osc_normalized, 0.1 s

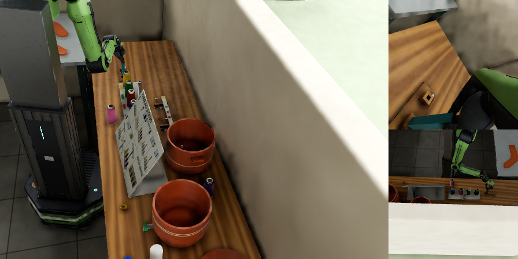R 426 -279 129, 13 -40 -91, 95 31 0, 6, tips 15 28 124, 16 55 125, 6 44 70, -10 40 62. Camera -1374 -693 1316, 73 -3 -69, 5 -99 9

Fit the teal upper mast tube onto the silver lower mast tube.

[0.000, -0.001, 0.029, 0.000, 0.000, 0.000, 1.00, 0.000, 0.000, 0.000, 0.000, 0.000, 0.000, 0.000, 0.001, -0.011, 0.000, 0.000, -0.011]
